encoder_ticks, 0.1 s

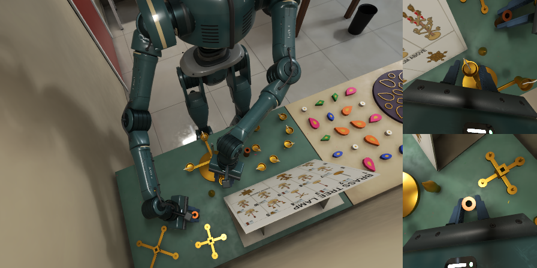R joints 40 34 -31 46 -102 70 -79, 568 -327 31, 22 50 -84, 91 -41 0, 25. L joints 65 -18 -82 45 -125 70 24, 505 -181 107, 20 -18 -96, -65 -76 0, 44. Torso joints 452. Base. Camera 691 -263 913, -45 8 -89, 36 93 -9
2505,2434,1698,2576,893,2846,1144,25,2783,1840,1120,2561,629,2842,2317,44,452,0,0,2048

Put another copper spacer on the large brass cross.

2502,2439,1698,2589,893,2848,1152,1,2783,1840,1120,2562,628,2842,2317,44,452,0,0,2048
